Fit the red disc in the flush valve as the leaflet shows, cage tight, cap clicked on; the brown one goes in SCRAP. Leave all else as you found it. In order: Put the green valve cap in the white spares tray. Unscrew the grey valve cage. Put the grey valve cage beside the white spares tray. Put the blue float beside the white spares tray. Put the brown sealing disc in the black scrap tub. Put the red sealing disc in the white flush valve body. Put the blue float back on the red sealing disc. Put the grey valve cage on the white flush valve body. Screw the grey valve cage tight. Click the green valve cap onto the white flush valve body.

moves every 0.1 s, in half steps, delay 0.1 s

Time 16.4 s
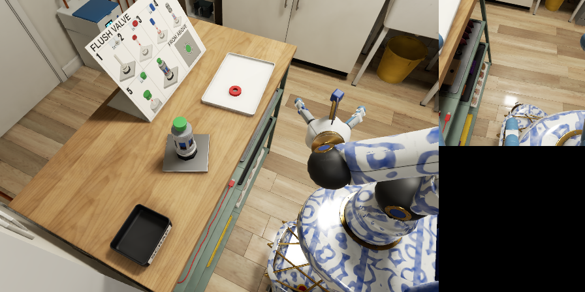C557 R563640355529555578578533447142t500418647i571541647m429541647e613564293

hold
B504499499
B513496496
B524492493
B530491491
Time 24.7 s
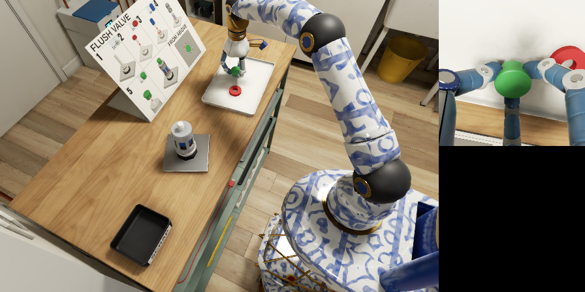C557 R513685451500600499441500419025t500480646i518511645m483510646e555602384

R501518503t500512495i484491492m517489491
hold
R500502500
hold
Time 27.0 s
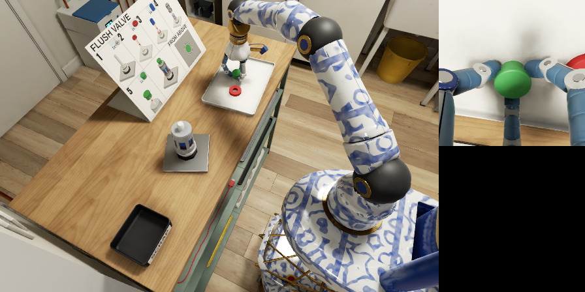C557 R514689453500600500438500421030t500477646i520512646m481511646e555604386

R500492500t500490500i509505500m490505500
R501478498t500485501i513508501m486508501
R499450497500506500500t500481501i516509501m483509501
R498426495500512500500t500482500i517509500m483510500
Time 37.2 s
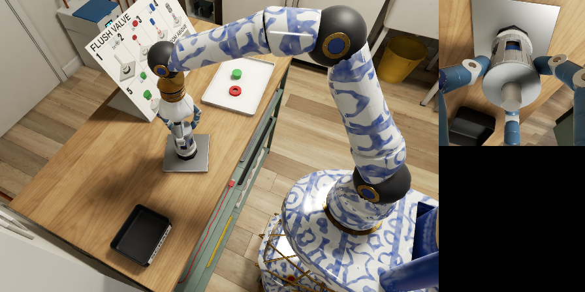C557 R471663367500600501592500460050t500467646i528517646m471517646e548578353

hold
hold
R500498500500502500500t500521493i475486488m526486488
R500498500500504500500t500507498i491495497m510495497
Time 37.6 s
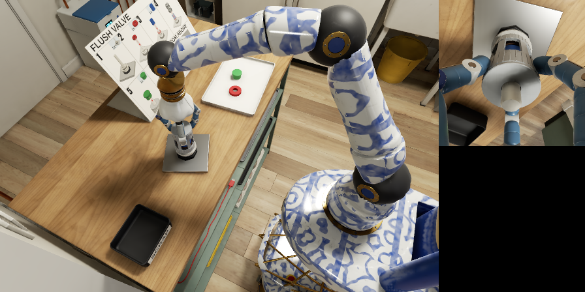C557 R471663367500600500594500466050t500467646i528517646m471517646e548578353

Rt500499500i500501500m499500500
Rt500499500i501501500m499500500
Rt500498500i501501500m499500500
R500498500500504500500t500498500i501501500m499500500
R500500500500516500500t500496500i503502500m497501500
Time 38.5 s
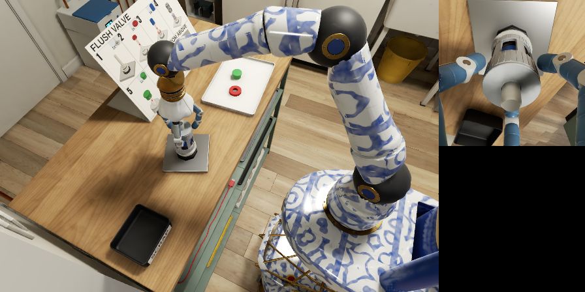C557 R471663367500600500583500444062t500461646i533520647m466519647e548578352

R500500500500600500500t500499500
R500500500500608500500i501500500
R500498500500608500500
R500500500500608500500
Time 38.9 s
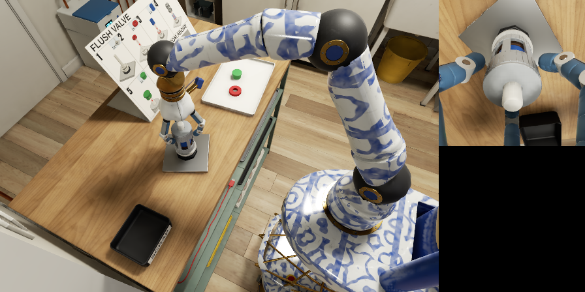C557 R471663368500600500527500404063t500460646i534520647m466520647e546577348

R500500500500608500500
R500500500500608500500
R501500498500608500500
R501500498500608500500
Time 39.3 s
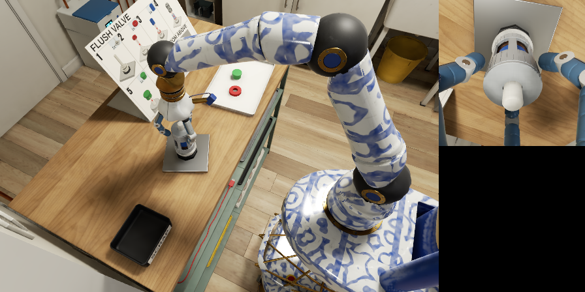C557 R471663368500600500451500413063t500460646i534520647m466520647e545576344

R500498500500608500500
R499498502500608500500
R500500500500608500500
R500500500500608500500
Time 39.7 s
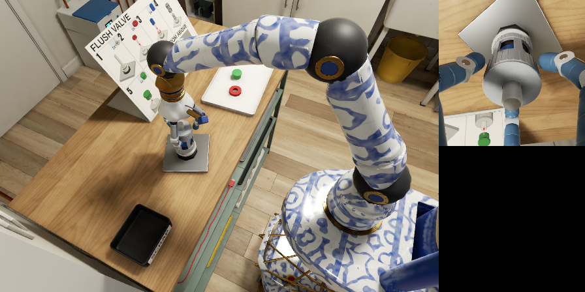C557 R471663368500600500404500472063t500460646i534520647m466520647e544576340

R502500501500608500500
R502500501499608502500
R500500500501606503500
R500498500500608500500
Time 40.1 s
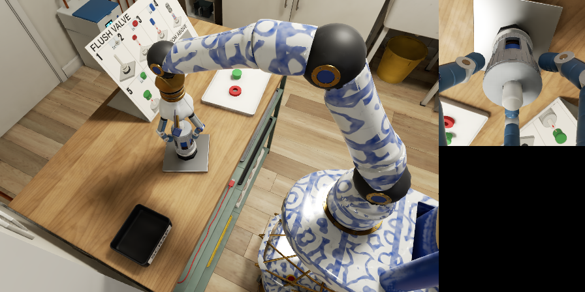C557 R471663368500600500412500548063t500460646i534520647m466520647e542576337

R500500500500608500500
R500500500500608500500
R501500498500606500500
R501500498500608500500
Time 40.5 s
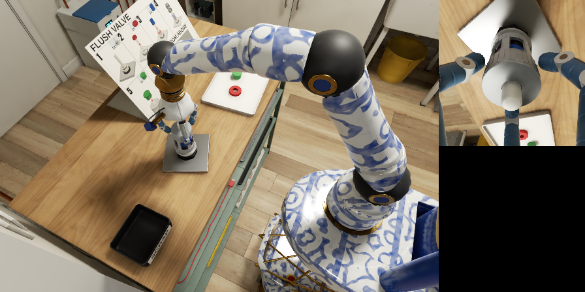C557 R471663368500600500472500596063t500460646i534520647m466520647e541576333

R500500500500608500500e489502475
R500500500500608500500
R500500500502606501500
R500500500502608501500
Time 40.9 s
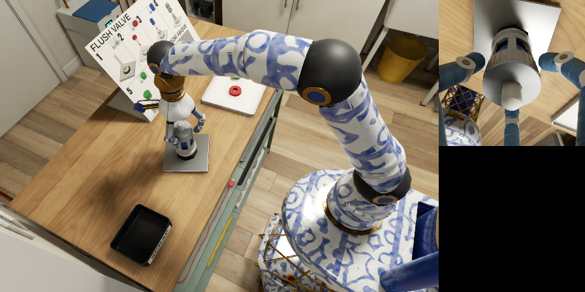C557 R471663367500600500547500588063t500460646i534520647m466520647e538576329

R500498500499608502500
R500498500499608502500
R500500500500604500500
R500500500500594500500
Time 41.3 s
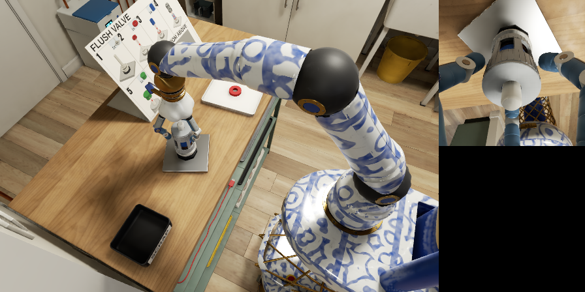C557 R471663368500600500596500529063t500460646i534520647m466520647e537577325

R500500500500582500500
R502500501500560500500
R500500500500540500500
R500500500501520498500
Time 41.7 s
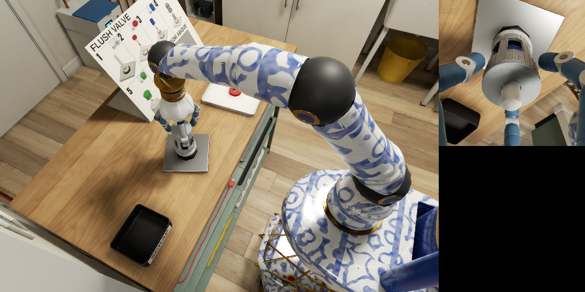C557 R471663367500600500596500471063t500460646i534520647m466520647e535578322

hold
R500500500500500500500
R500500500
Rt500502500i498498500m502498500
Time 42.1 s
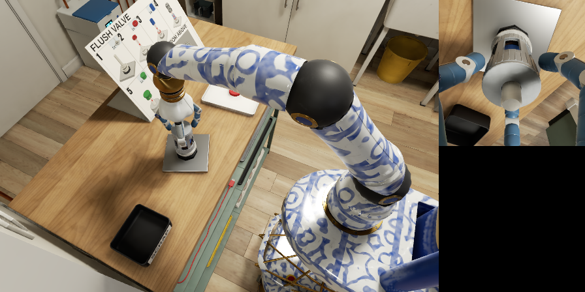C557 R471663368500600500593500462063t500460646i534520647m466520647e535579321

Rt500504500i496497500m504497500
Rt500504500
Rt500504500i496498500m504498500
Rt500504500i496498500m501500500
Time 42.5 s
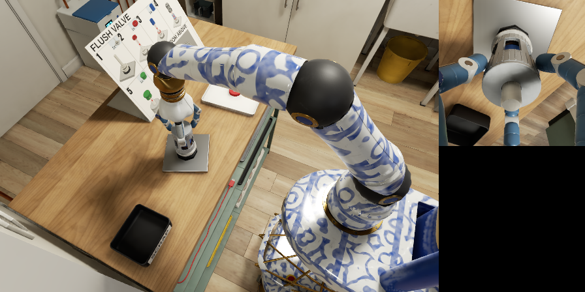C557 R471663368500600500593500462056t500463646i531518647m468518647e535579321

Rt500500501i499500500
Rt500510497i487492495m514492495
Rt500520492i475485488m527485488
R500500500500498500500t500527488i467481481m534480481
R500498500500484500500t500526489i468482482m533481482
R500498500500466500500i468482483
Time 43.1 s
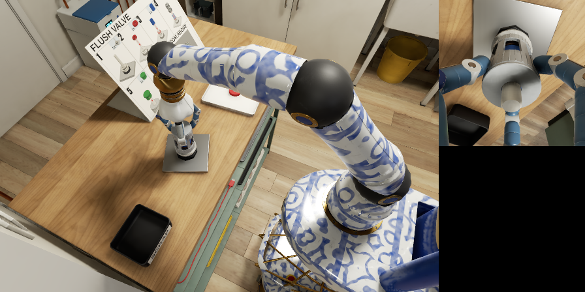C557 R471663368500600500593500464050t500467646i528516646m471517646e535579321

R500498500500444500500m532480483
R500498500500426500500
R500498500500408500500
R502498501500398500500
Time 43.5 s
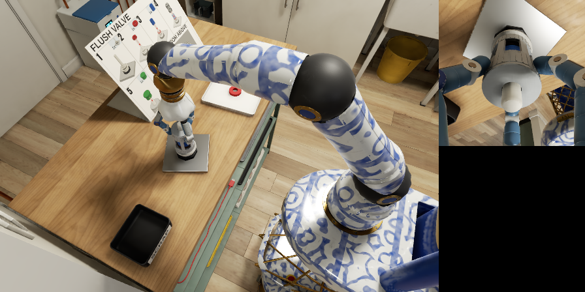C557 R471663368500600500600500507050t500467646i528517646m471517646e536578323

R503498499500392500500
R501498498500392500500
R501498498500390500500
R502498501500392500500
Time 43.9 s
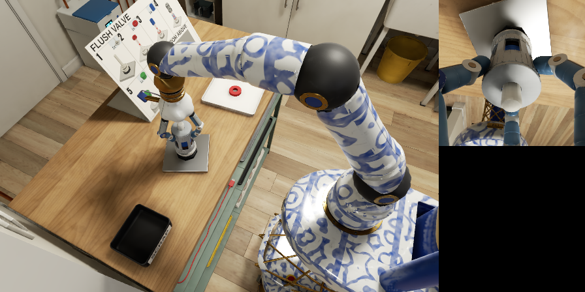C557 R471663368500600500566500575050t500467646i528517646m471517646e538577327

R502498501500392500500
R502498501500392500500
R502498501500392500500
R502498501500392500500
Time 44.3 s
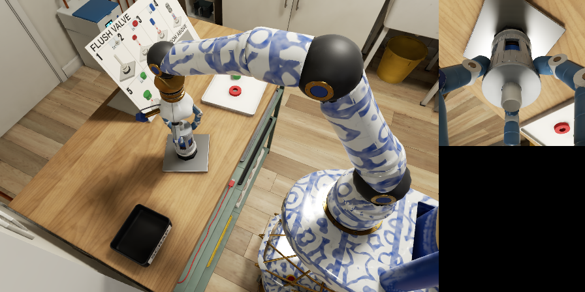C557 R471663367500600500494500600050t500467646i528517646m471517646e540576331

R502496501500390500500
R502496501500392500500
R502498501500394500500
R502498501500392500500
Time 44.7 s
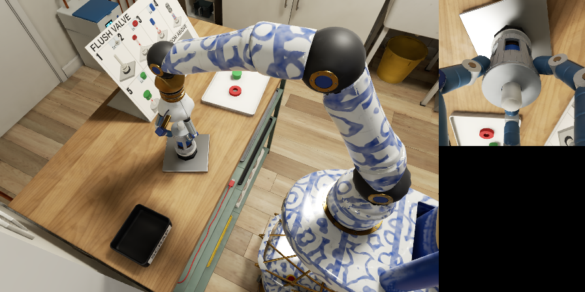C557 R471663367500600500426500567050t500467646i528517646m471517646e541575335

R502496501500390500500
R501496503500392500500
R501498503500394500500
R501498503502392501500
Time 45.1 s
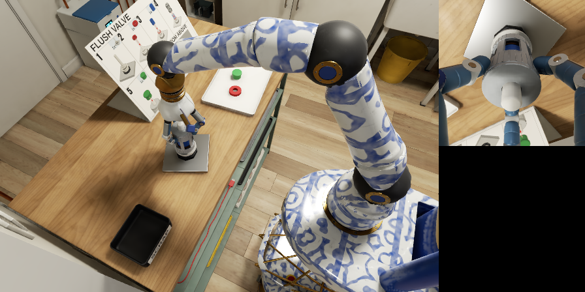C557 R471663367500600500400500495050t500467646i528517646m471517646e543575339

R501498503502392501500
R501496503501392498500
R499496502501392498500
R499498502500392500500
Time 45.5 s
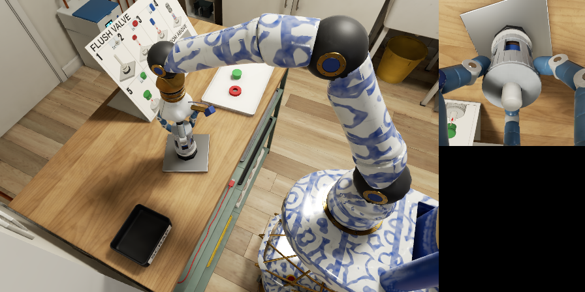C557 R471663367500600500433501426050t500467646i528517646m471517646e544576342

R499498502500392500500
R499498502500392500500
R499498502500390500500i469480483
R499496502500392500500
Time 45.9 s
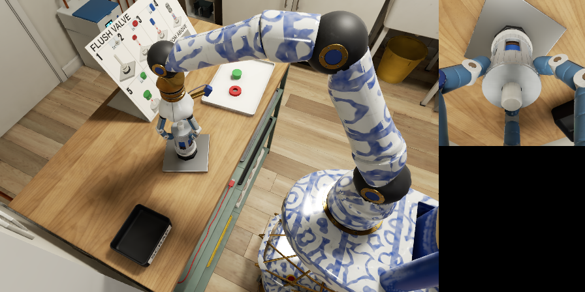C557 R471663367500600500505500400050t500467646i528517646m471517646e546576346

R499496502502392501500
R500496500502394501500
R500494500500404500500
R500494500500418500500
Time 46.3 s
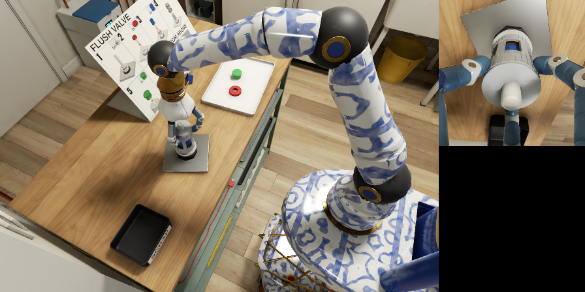C557 R471663367500600500573500432050t500467646i528516646m471517646e547577350

R500492500500440500500
R500490500500460500500
R500496500500480500500
hold
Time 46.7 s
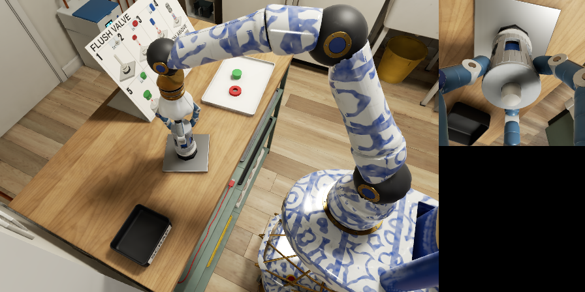C557 R471661368500600500594500465050t500467646i528516646m471517646e548578353

hold
hold
R500478500500500500500
R500454500
R501434498
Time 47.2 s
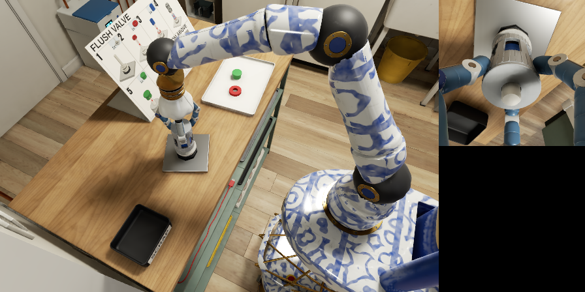C557 R471660368500600500594500466050t500467646i528516646m471517646e548578353

R503426499
R502418501
R500420500
R502430501500502500500
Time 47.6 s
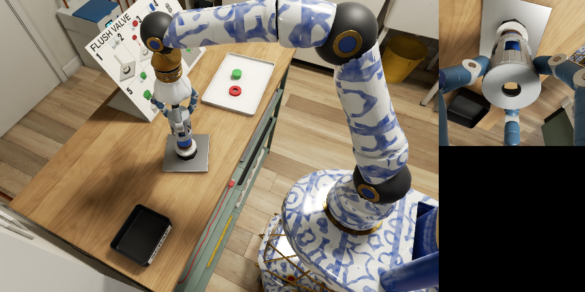C557 R471645368500600500594500466050t500467646i528516646m471517646e551575350

R506444507500506500500
R520464529501514498500
R538486552501524498500
R555504573500532500500
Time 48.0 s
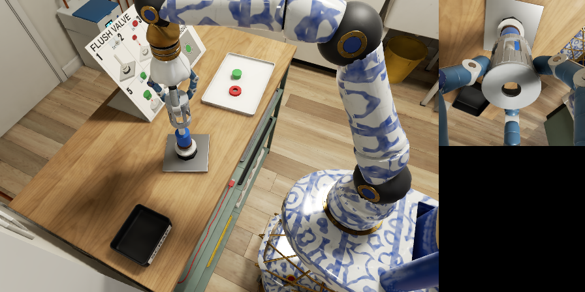C557 R473633370500600501592500461050t500467646i528516646m471517646e552574349

R565516584500538500500
R569524590500540500500
R567528589500540500500
R566530588500540500500
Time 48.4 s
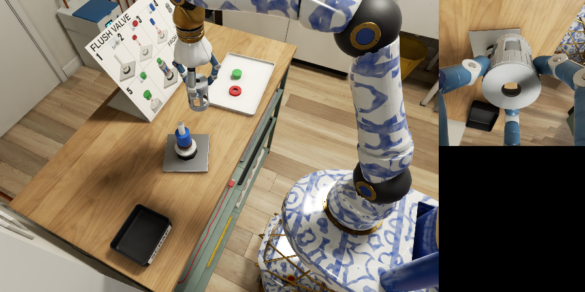C557 R485636386500600500579500439050t500467646i528516646m471517646e559572352

R566532588501540498500
R567536589501540498500
R565536586500540500500i469482483m532479482
R565538586500540500500
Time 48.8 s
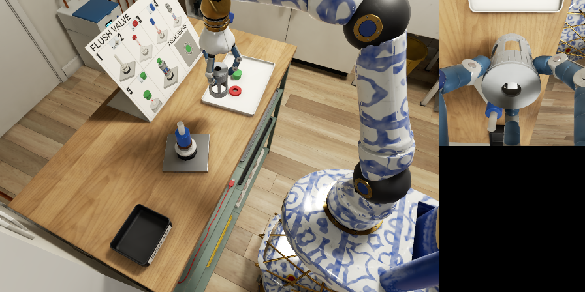C557 R499643405500600500558500419050t500467646i528516646m471517646e564573356

R565540586502540501500
R565542584503540499500
R565544584503540499500
R563546585500540500500
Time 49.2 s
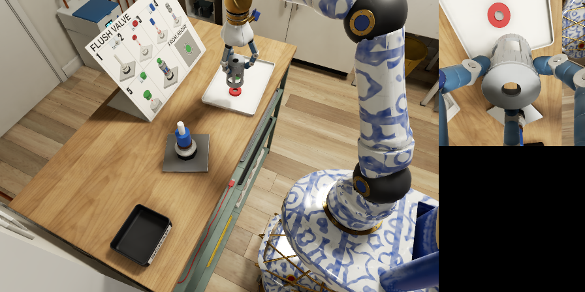C557 R512651423500600500532500405050t500467646i528517646m470517646e566576363

R563548585500540500500
R563554581502540501500
R556558575502540501500
R543554556502532501500
